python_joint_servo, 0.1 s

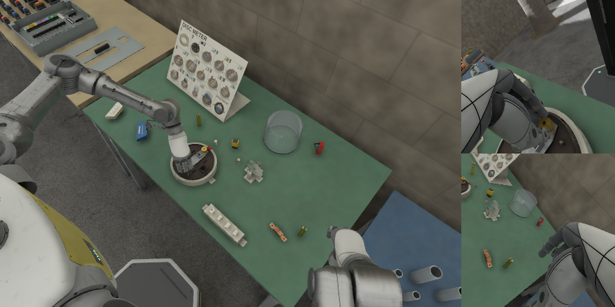R joints 33 106 -41 126 94 -37 7, 525 -439 312, 0 0 -100, 87 50 0, 54, tips 11 2 134, 16 99 135, 7 47 80, -11 43 71. L joints 60 56 -80 106 113 -51 -71, 507 148 74, -3 -6 -100, 42 90 -6, 14, tips 16 -32 134, 25 -63 136, 6 -62 135, -11 -64 131. Torso joints 869. Base. Camera 229 -372 1044, 39 36 -84, 68 -73 1
right.servo_j([0.568, 1.849, -0.718, 2.201, 1.642, -0.641, 0.119])
right.gripper.move(0.054)
right.move_thumb(0.011, 0.002, 0.134)
right.move_index(0.016, 0.099, 0.135)
right.move_middle(0.007, 0.047, 0.080)
right.move_ring(-0.011, 0.043, 0.071)
left.servo_j([1.049, 0.971, -1.395, 1.845, 1.969, -0.890, -1.238])
left.gripper.move(0.014)
left.move_thumb(0.016, -0.032, 0.134)
left.move_index(0.025, -0.063, 0.136)
left.move_middle(0.006, -0.062, 0.135)
left.move_ring(-0.011, -0.064, 0.131)
torso.move(0.869)
base.move(0.000, 0.000, 0.000)

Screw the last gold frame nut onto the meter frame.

right.servo_j([0.569, 1.848, -0.717, 2.200, 1.642, -0.642, 0.120])
right.gripper.move(0.055)
right.move_ring(-0.011, 0.043, 0.070)
left.servo_j([1.048, 0.970, -1.395, 1.843, 1.969, -0.891, -1.239])
left.gripper.move(0.013)
left.move_index(0.025, -0.064, 0.135)
left.move_middle(0.006, -0.057, 0.135)
left.move_ring(-0.011, -0.060, 0.131)
